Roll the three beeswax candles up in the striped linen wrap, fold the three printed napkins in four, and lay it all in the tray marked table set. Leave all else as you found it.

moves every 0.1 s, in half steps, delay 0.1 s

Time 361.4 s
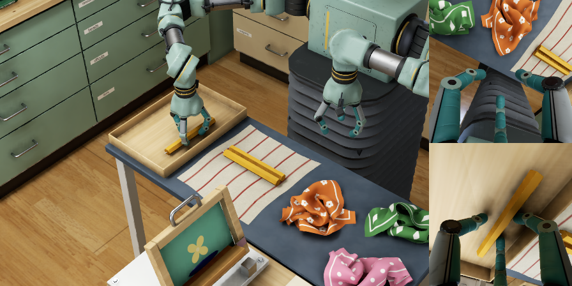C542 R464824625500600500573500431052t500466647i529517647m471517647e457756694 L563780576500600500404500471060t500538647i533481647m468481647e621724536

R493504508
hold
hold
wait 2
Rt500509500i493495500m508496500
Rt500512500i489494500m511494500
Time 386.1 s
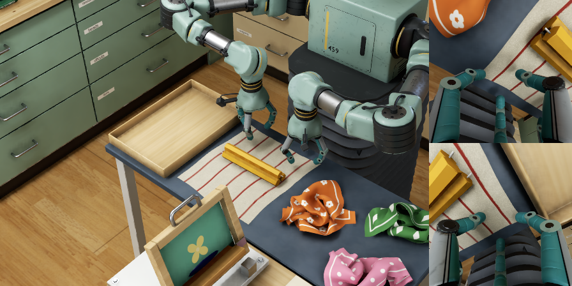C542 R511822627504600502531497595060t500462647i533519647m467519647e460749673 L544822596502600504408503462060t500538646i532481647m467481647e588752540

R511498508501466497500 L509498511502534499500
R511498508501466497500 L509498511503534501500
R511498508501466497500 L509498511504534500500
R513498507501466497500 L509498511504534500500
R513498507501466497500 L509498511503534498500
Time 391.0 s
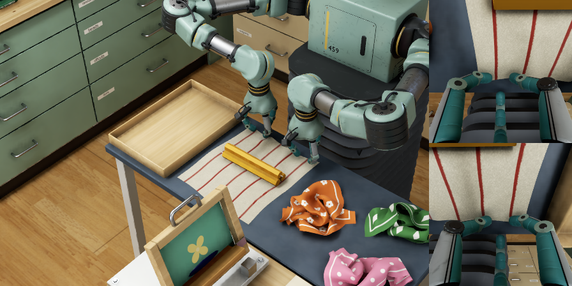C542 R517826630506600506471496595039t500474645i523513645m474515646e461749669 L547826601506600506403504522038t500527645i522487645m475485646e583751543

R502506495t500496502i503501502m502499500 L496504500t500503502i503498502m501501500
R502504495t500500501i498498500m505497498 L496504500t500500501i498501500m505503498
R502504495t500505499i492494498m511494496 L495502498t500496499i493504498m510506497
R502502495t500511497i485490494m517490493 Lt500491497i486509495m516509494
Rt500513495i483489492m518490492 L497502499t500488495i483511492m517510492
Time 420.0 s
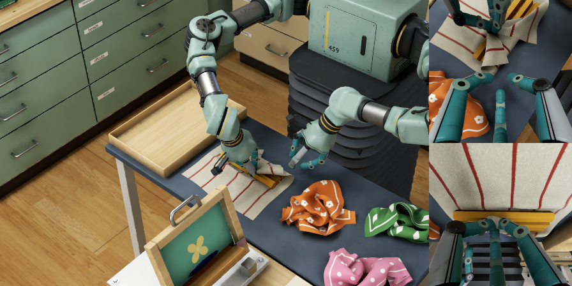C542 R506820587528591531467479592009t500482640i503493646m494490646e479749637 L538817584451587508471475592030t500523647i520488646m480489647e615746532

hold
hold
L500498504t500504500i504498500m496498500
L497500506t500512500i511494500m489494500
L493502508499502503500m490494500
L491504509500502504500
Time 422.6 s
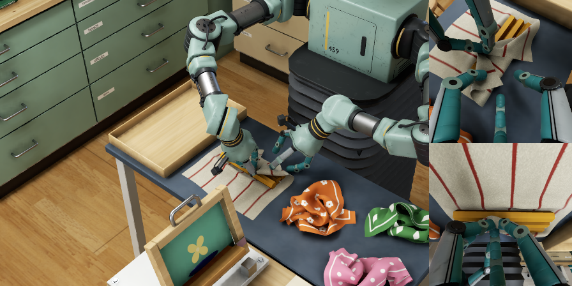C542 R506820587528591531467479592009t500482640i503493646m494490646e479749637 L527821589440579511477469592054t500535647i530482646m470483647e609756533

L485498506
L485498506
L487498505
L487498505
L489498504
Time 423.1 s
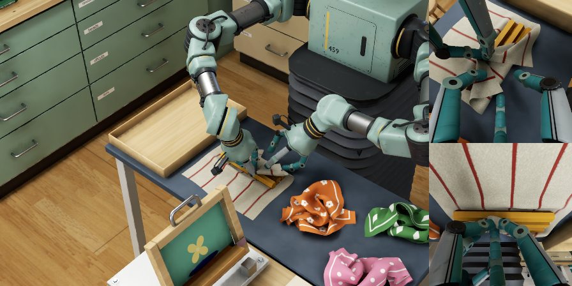C542 R506820587528591531467479592009t500482640i503493646m494490646e479749637 L524821590440579511477469592054t500535647i530482646m470483647e606756534

hold
hold
hold
Lt500499500m501501500
L503496501t500497499i498501500m503502499
Lt500491498i490505498m510506497
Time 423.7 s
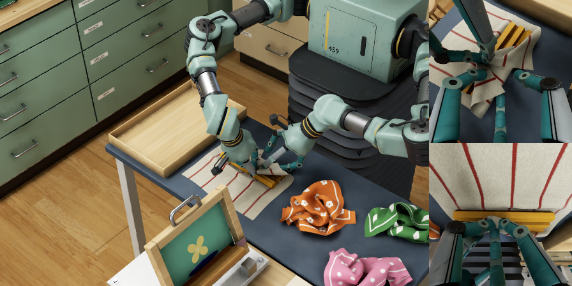C542 R506820587528591531467479592009t500482640i503493646m494490646e479749637 L523821590440579511477469592054t500535647i530482646m470483647e604756534

L504496500t500496500i496502500m503502500
L503498498t500496499i495503499m505503499
L505498497t500487496i485509494m516509494
Lt500496501i497502501m503501501
L503498498t500501502i502499502m498498502
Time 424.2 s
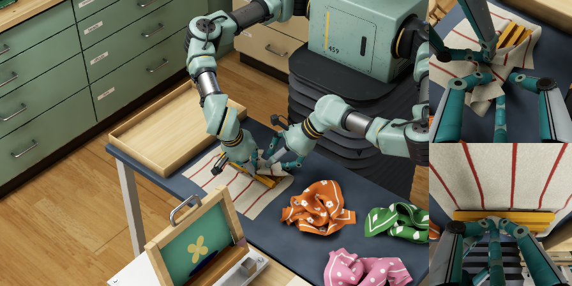C542 R506820587528591531467479592009t500482640i503493646m494490646e479749637 L523821589440579511477469592026t500522644i518489643m483490643e605756534

L503496498t500498500i497502500m503501500
L505496497t500487495i484509493m516509493
Lt500482492i478513488m522513488
L505498497t500479489i474515482m526515482
Lt500505505i510494506m490494506
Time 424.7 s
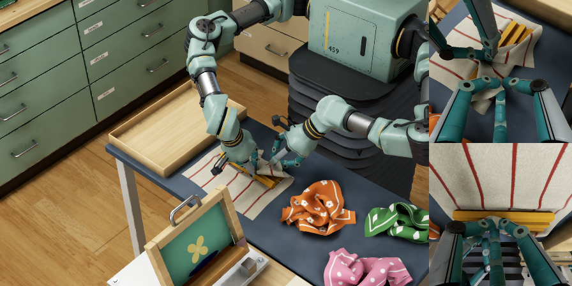C542 R506820587528591531467479592009t500482640i503493646m494490646e479749637 L524820588440579511477469592001t500510640i508497640m493498640e607756533

L503498498t500504503i500498502m500498502
L504496500t500494498i489504495m511505495
L505496497t500480487i474514480m526515480
Lt500483490i479512484m521512484
L503498498t500503503i501497503m499498503
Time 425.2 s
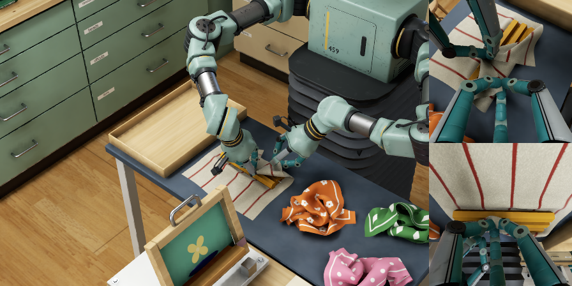C542 R506820587528591531467479592009t500482640i503493646m494490646e479749637 L525820587440579511477469592000t500509641i507498641m494498641e608755533

L504498500t500492497i488505494m512505493
L505498497t500481489i476512481m524512480
Lt500477484i471515474m529515474
L505496497
Lt500478484
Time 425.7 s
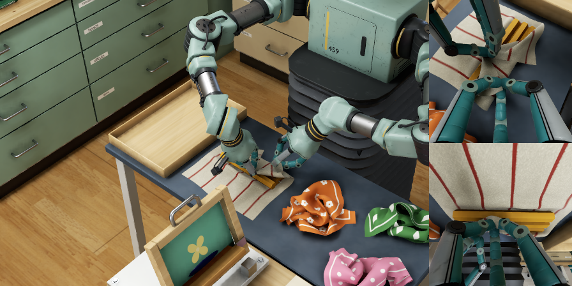C542 R506820587528591531467479592009t500482640i503493646m494490646e479749637 L525820587440579511477469592000t500508643i507499642m495498642e609755533

hold
hold
L501498502
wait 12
L503488494503498494500
L507478487508496486500
L507472480512494480500e506446499
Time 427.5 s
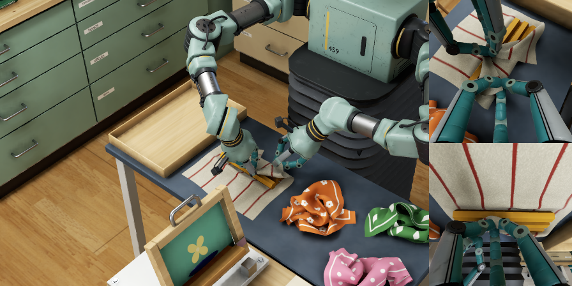C542 R506820587528591531467479592009t500482640i503493646m494490646e479749637 L526820586440579512477469592000t500508643i507499642m495498642e610755533

L506472478515494478500
L505474476514494476500
L505476476514494476500
L503480477514494476500
L501484477515494478500
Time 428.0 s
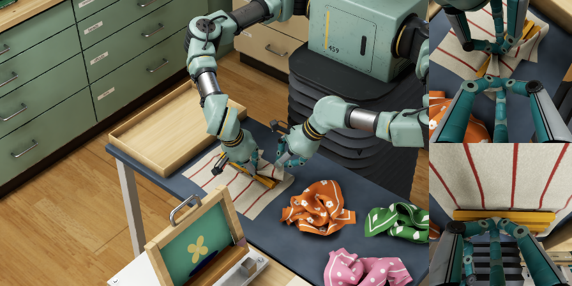C542 R507820587529591531467479592009t500482640i503493646m494490646e479749637 L527815581452586517468465588000t500508643i507499642m495498642e611745533

L499486478515494478500
L498490476514494476500
R497498504 L498494476514492476500
L498496476513492474500i471513475
L495500475513492474500
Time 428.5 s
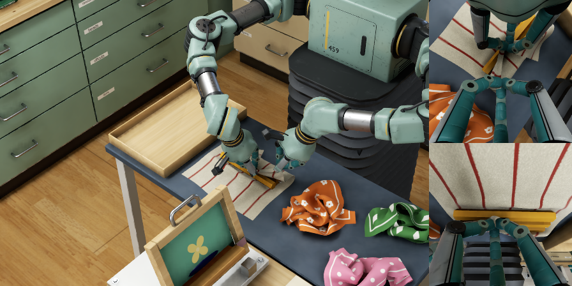C542 R507820587529591531467479592009t500482640i503493646m494490646e479749637 L527814576465590525459462583000t500508643i507500642m495499642e609742534

L494504473512492473500t500477484
L493510472512492473500
L492514473510492474500
L491518471510494474500
L488522470510494474500
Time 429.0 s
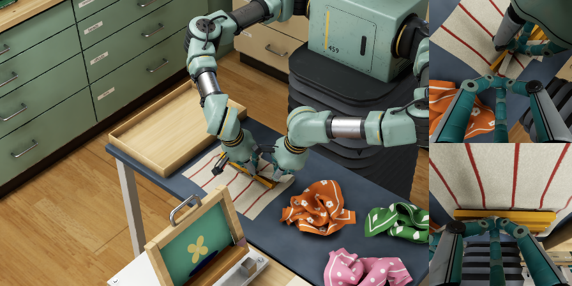C542 R507820587529591531467479592009t500482640i503493646m494490646e479749637 L526815571479593532448462577000t500508643i508501641m496499642e603743535

L487526468512494473500
L486526471511492475500
L490520478508494482500
Li469511475
L501504497m527515474
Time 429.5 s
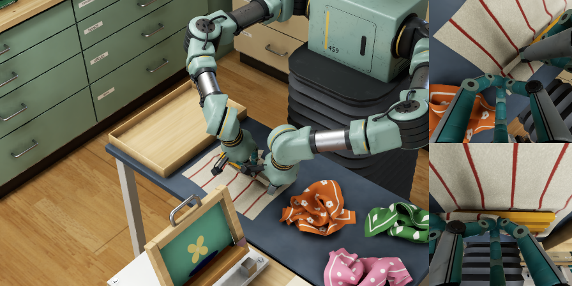C542 R506820587528591531467479592009t500482640i503493646m495490645e479749637 L523820566493592539439465571000t500508643i509503641m496498642e595746537

L503500501
hold
Ri472481465m541492462
Ri478477468
hold
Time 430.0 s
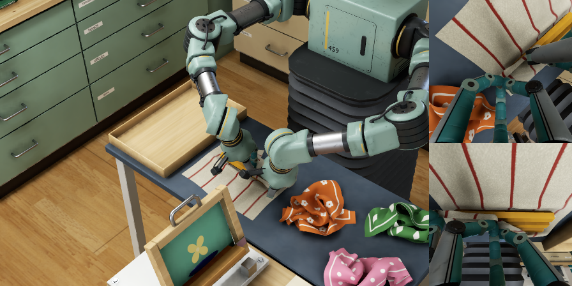C542 R506820587528591531467479592014t500482640i487504641m496488645e479749637 L523821565495592540438466571000t500508643i509503641m496498642e594747538

Rt500511496i480481473m535490467
R501498502t500505501i496491490m518498485
Rt500498506i520505503m493512499
Rt500495507i530509506m482518502
Rt500494505i528507505m483515502
Ri520502504m489515503
Rt500497501m496509501
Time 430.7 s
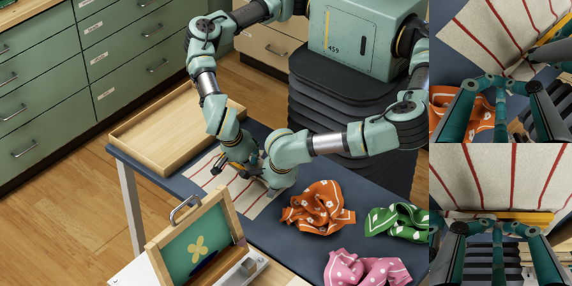C542 R506820587528591531467479592019t500480646i510512645m484503646e479749637 L523821565495592540438466571000t500508643i509503641m496498642e594747538

Rt500497501
Ri503499500
R501498502t500497501
hold
Rt500497502i503500501
R501496502i501500500
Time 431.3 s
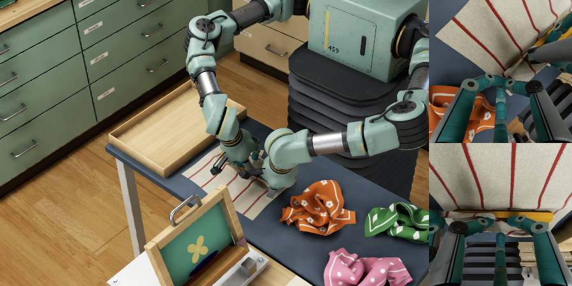C542 R506820587528591531467479592030t500477646i520511646m480512647e479749637 L523821565495592540438466571000t500508643i509503641m496498642e594747538

hold
R502494503i499500500
R502494503
R502490503496498500500t500490500i506504500m494504500
R501488506487494501500t500489500
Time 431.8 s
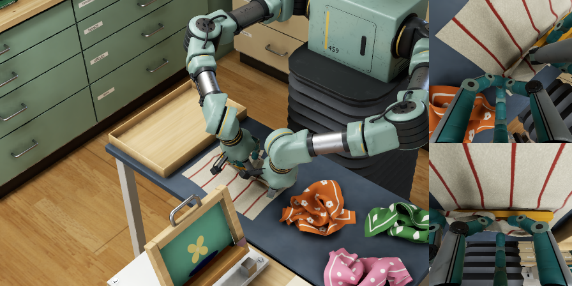C542 R506819587528591531467479592034t500474648i521512647m479512647e479748637 L523821565495592540438466571000t500508643i509503641m496498642e594747538

R500482512479492503500t500495499
R498474517472490504500
R497468523471488505500t500503499
R494462526471488505500
R495458528471488505500
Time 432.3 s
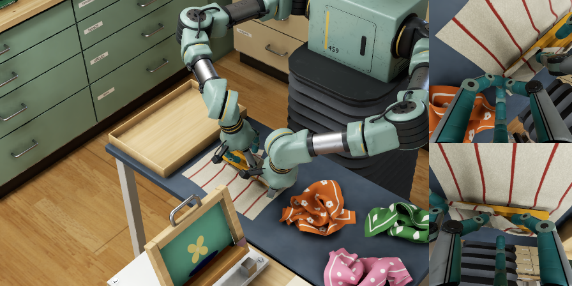C542 R505816589525595518461493592045t500469647i526515647m474515647e473746644 L523821565495592540438466571000t500508643i509503641m496498642e594747538

R493454529471488505500
R496462525476490502500
R496474518
hold
hold
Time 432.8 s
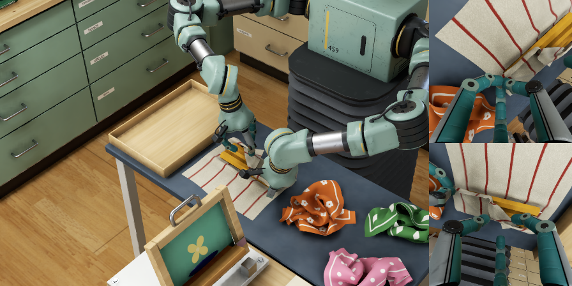C542 R504809593522597504455507589045t500469646i526515647m474515647e467742656 L523821565495592539438466571000t500508643i509503641m496498642e594747538

hold
hold
R502500515491488505500t500498500i502502500m498501500
R501504527482478508500
R500506537475470512500t500498500i502501500m498501500
R499506539470468512500
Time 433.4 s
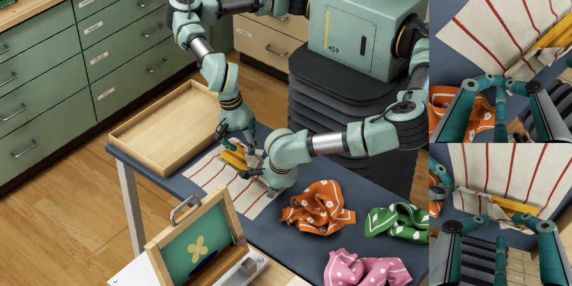C542 R504809594521598501451509587048t500468646i528516647m473516647e466742659 L523821565495592540438466571000t500508643i509503641m496498642e594747538

R500506541470466512500
R500506541470466512500
R502508540470466512500
R502508540471466514500
R500508541471466514500
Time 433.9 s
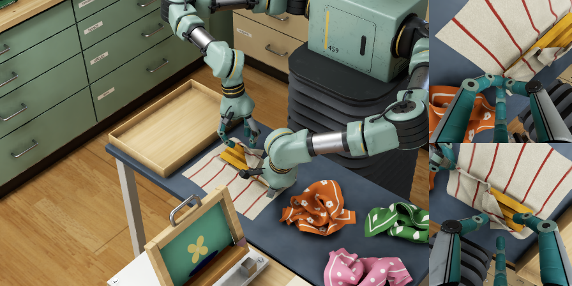C542 R503811602514598485431521570050t500467646i529516647m472517647e461743672 L523821565495592540438466571000t500508643i509503641m496498642e594747538

R499508539471466514500
R499508539472466511500
R500508541472466511500
R500508541470466512500
R500508541470466512500
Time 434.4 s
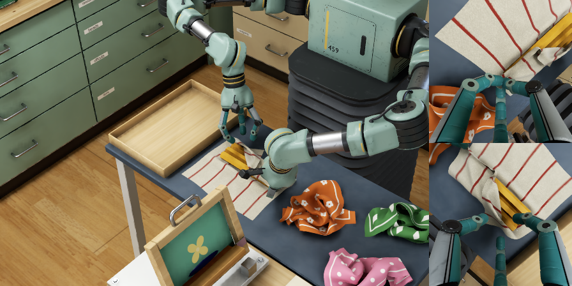C542 R502813609511594468415526547050t500467646i529516647m472517647e458746686 L523821565495592540438466571000t500508643i509503641m496498642e594747538

R501508538470466512500
R500506537473468513500
R501504527480476509500
hold
hold
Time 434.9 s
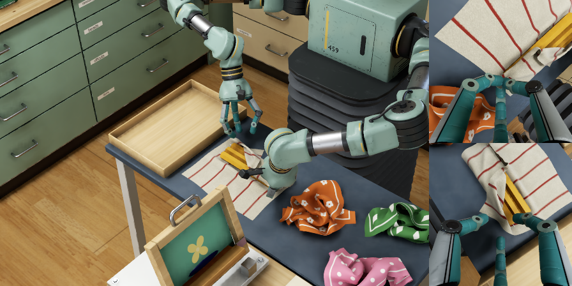C542 R502815616513587453406525521050t500467646i529516647m472517647e457751702 L523821565495592539438466571000t500508643i509503641m496498642e594747538

hold
hold
R504498503
hold
R504500503t500498500i502501500m498501500
R504506500498500501500
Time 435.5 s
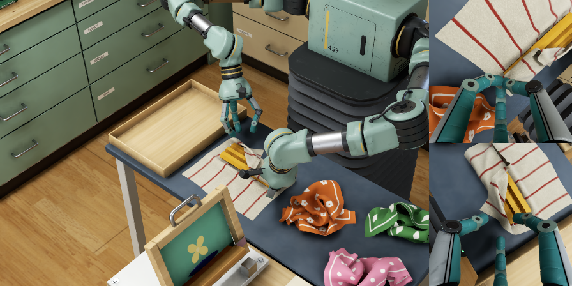C542 R502815617513586451405525518050t500467646i529516647m472517647e457752704 L523821565495592540438466571000t500508643i509503641m496498642e594747538

R506510499497500499500t500498500
R506512499495500498500
R506512499
R506512499495500498500
R508512498495500498500
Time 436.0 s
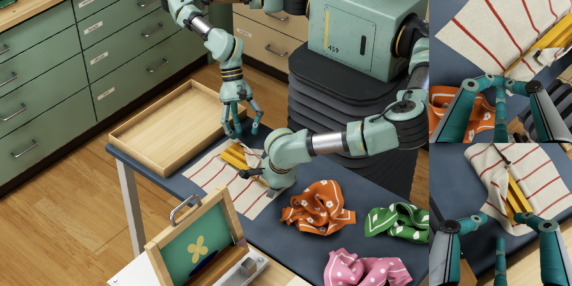C542 R502817617514585450405526518054t500465647i530517647m470518647e457754705 L523821565495592539438466571000t500508643i509503641m496498642e594747538

R507512496495500498500
R509510495495500498500
R509510495493500499500
R510508494492500498500
R509506492492500498500
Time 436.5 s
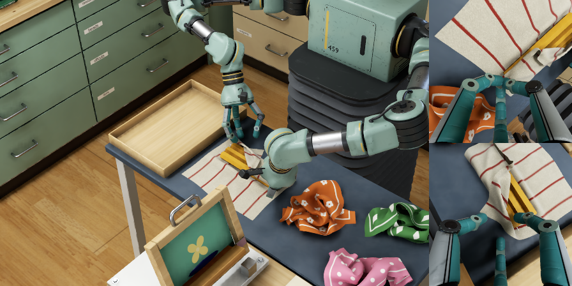C542 R503820616515583446405528517054t500465647i530517647m470518647e457757705 L523821565495592539438466571000t500508643i509503641m496498642e594747538

R509504491
R505502488
R504500486
R503498485
R500498484
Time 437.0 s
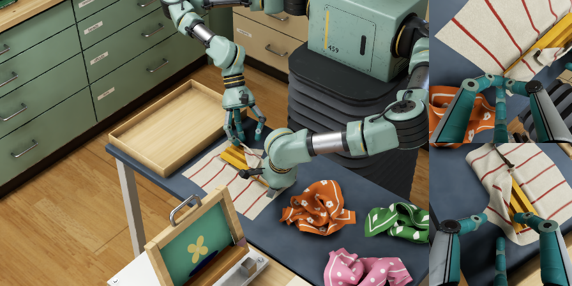C542 R504821614516581444406529516054t500465647i530517647m470518647e457759704 L523821565495592539438466571000t500508643i509503641m496498642e594747538

R500498484
R501498486
R504498486
R504498486
R507498487
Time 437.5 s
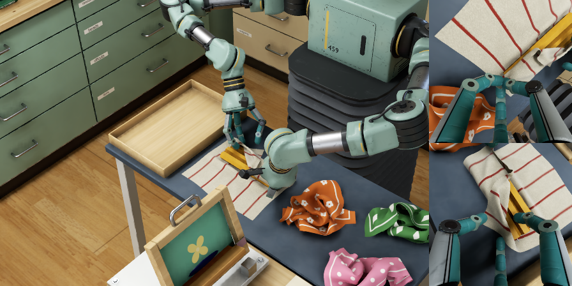C542 R504821610516581444406529516054t500465647i530517647m470518647e457760701 L523821565495592539438466571000t500508643i509503641m496498642e594747538

R509498488
R512498489
R512496489e500494475
R513496490
R513496490
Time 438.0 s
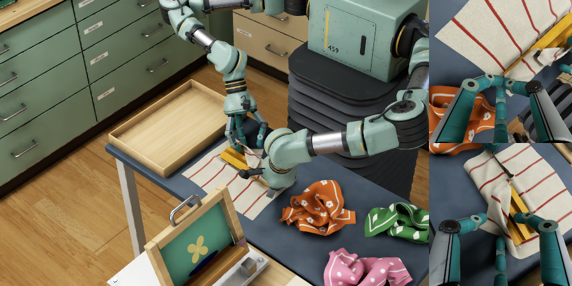C542 R506821608516581444406529516054t500465647i530517647m470518647e457760698 L523821565495592539438466571000t500508643i509503641m496498642e594747538

R516498491
R515498489
R515498489
R515498489
R514498492
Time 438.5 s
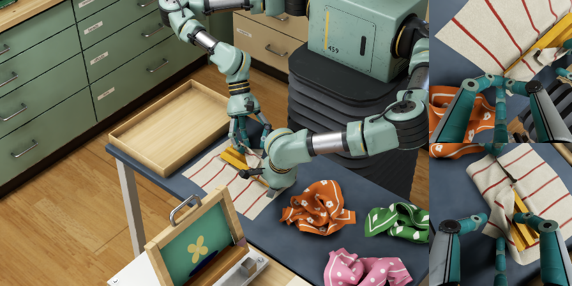C542 R508821606516581444406529516054t500465647i530517647m470518647e457759694 L523821565495592539438466571000t500508643i509503641m496498642e594747538

hold
hold
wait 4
R504498500
hold
hold
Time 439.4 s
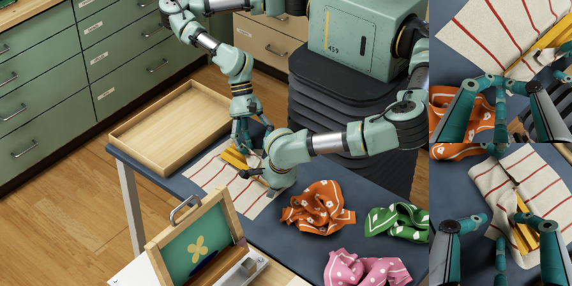C542 R509821605516581444406529516054t500465647i530517647m470518647e457760692 L523821565495592539438466571000t500508643i509503641m496498642e594747538

hold
hold
R501488506507512501500t500497500i502501500m498501500
R499480514516522500500i502502500m497501500
R499476519523530501500
R500476521526534501500i501501500
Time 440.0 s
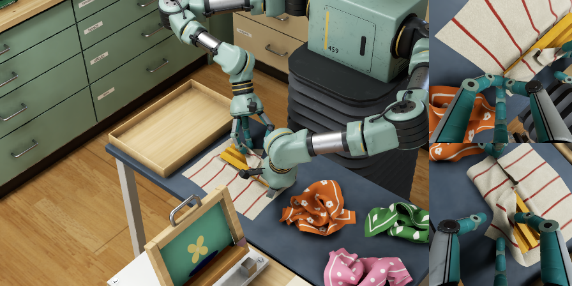C542 R509820605513583445407529521057t500463647i532518647m469518647e457759690 L523821565495592539438466571000t500508643i509503641m496498642e594747538

R500480521526536501500
R501482518526536501500
R501486518526534501500
R501488518528534500500
R503490517528534500500
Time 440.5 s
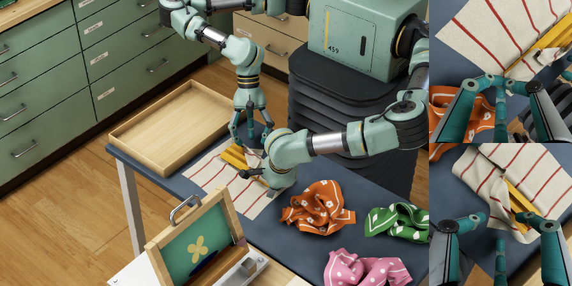C542 R509817610501591459415522548060t500462647i532519647m467519647e458752681 L523821565495592539438466571000t500508643i509503641m496498642e594747538

R503492517528534500500
R503496514524530498500
R503500514523526496500
R503504514523524492500
R503508514523522492500
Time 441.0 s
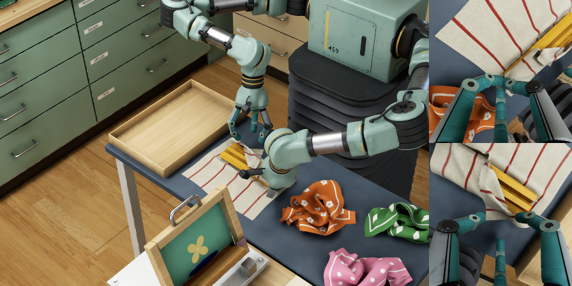C542 R508816613495597477428512568060t500462647i532519647m467519647e460748673 L523821565495592540438466571000t500508643i509503641m496498642e594747538

R502512512522522490500
R502516512522520490500
R504518511522520490500
R504522511522520490500
R504526511522520490500
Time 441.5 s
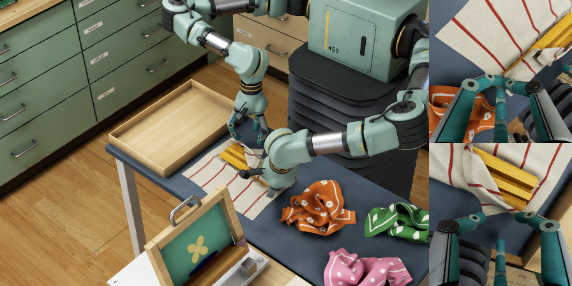C542 R509819616499600493440505579060t500462647i532519647m467519647e461749669 L523821565495592540438466571000t500508643i509503641m496498642e594747538

R506528510520520491500
R505520509515514494500
hold
hold
hold
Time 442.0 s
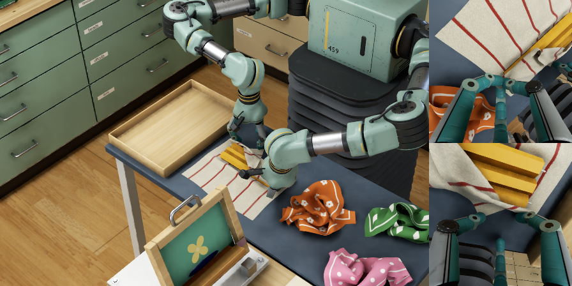C542 R509824618504600505449498586060t500462647i532519647m467519647e462753667 L523821565495592540438466571000t500508643i509503641m496498642e594747538

hold
R504488503 L499502503
R503480505 L497508502
R504472507 L497512502
R502470508 L497512502
R500470509 L497510502
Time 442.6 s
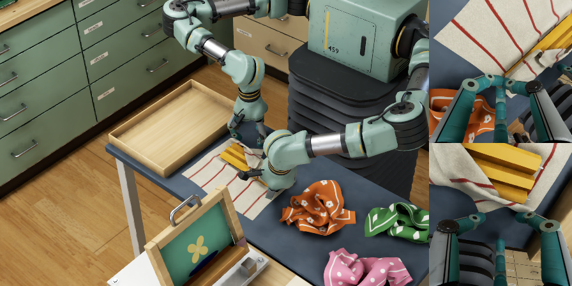C542 R510821619504600506449497586060t500462647i532519647m467519647e462752667 L522822565495592540438466571000t500508643i509503641m496498642e593748538

R499470510 L498506501i469511476m527515475
R495472512495498498500 Lt500485490i477506485m518510484
R492472514491496496500 L500500500t500501499i495496499m500499498
R485470518487494493500 L500498500t500513503i509487505m485491504
R478470522484492493500 Lt500516503i512485505m482490505
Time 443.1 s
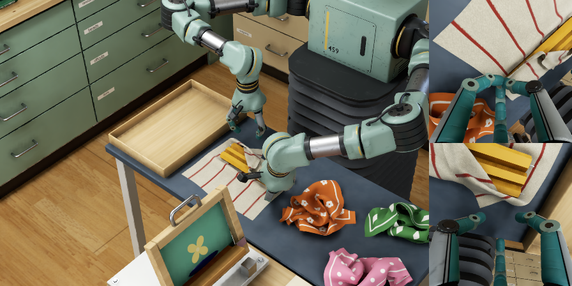C542 R509816621506600503448501586060t500462647i532519647m467519647e461749671 L522824565495592540438466571000t500509643i509503641m495497642e592749538

R473470526484492493500 L502496499t500513503i513485505m483491505
R470472528484492493500 Lt500505501i507494502m492496502
R470474528484492493500 L503496498i502498501m498499501
R470474528484492493500 L503496498m501500500
R471476526485492494500 L505496497i499501500
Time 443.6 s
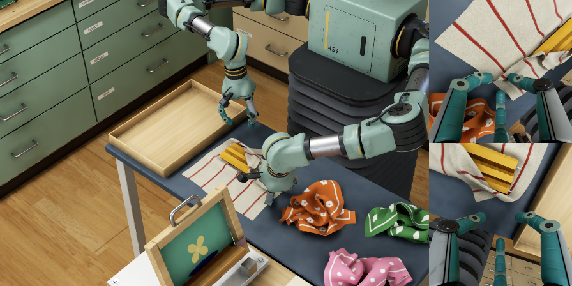C542 R503811625511599492444513582060t500462647i532519647m467519647e458748686 L521824565495592540438466571032t500523646i521488647m479488647e592749538

R473476522485490494500 L505494497t500505500i504498500m497498500
R478476517485484494500 L505492497t500510500i508496500m492496500
R480478513485478494500 L506488499m492496500
R480480509486474496500 L507480501i505497500
R480480505486472496500 L509472500
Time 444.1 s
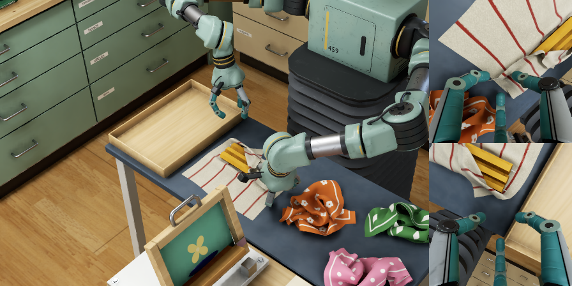C542 R498806629517597484437523574060t500462647i532519647m467519647e457748700 L522823564495592539438466571047t500532646i527484647m473485647e593748538

R479482503485470497500 L509464500
R479482500485470497500 L511460499
R480484497485470497500 L512454500
R481486495487472498500 L513454502
R486490496490480499500 L510464501
